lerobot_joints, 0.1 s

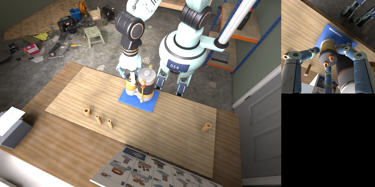R joints 26 17 111 6 45 -122, 387 -194 947, 0 0 -100, -3 100 0, 53, tips 0 -34 146, 30 19 146, -30 18 146. Torso joints 251. Base. Camera 781 -19 1438, -55 -17 -82, -35 93 4
{"j1.pos": 26.1, "j2.pos": 16.7, "j3.pos": 110.6, "j4.pos": 5.8, "j5.pos": 44.6, "j6.pos": -121.6, "grip.pos": 38, "thumb_x.pos": 0.0, "thumb_y.pos": -34.2, "thumb_z.pos": 145.9, "index_x.pos": 29.7, "index_y.pos": 18.8, "index_z.pos": 146.4, "middle_x.pos": -29.8, "middle_y.pos": 17.9, "middle_z.pos": 146.1, "t1.pos": 251.1, "forward.pos": 0.0, "left.pos": 0.0, "turn_left.pos": 0.0}

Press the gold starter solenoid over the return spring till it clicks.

{"j1.pos": 26.3, "j2.pos": 15.6, "j3.pos": 110.3, "j4.pos": 5.7, "j5.pos": 46.0, "j6.pos": -121.6, "grip.pos": 40, "thumb_x.pos": 0.0, "thumb_y.pos": -35.6, "thumb_z.pos": 145.9, "index_x.pos": 31.6, "index_y.pos": 18.7, "index_z.pos": 146.3, "middle_x.pos": -31.2, "middle_y.pos": 18.8, "middle_z.pos": 146.1, "t1.pos": 251.1, "forward.pos": 0.0, "left.pos": 0.0, "turn_left.pos": 0.0}
